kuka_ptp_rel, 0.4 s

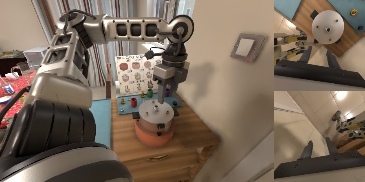R joints 83 117 -73 133 -80 96 -25, 210 -431 194, 0 0 -100, -66 75 0, 44. L joints 141 62 -125 118 -65 90 -40, 358 270 267, 0 0 -100, 100 2 0, 50. Torso joints 379. Base. Head 55 33. Camera 91 73 493, 48 69 -54, 82 -57 0

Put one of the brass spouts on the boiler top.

R: PTP_REL {A1 -0.02, A2 0.07, A3 -0.10, A4 0.03, A5 -0.06, A6 -0.11, A7 -0.06}
L: PTP_REL {A1 -13.45, A2 2.07, A3 3.03, A4 -15.26, A5 -8.82, A6 -1.44, A7 -9.48}
L: GRIP(39.9)
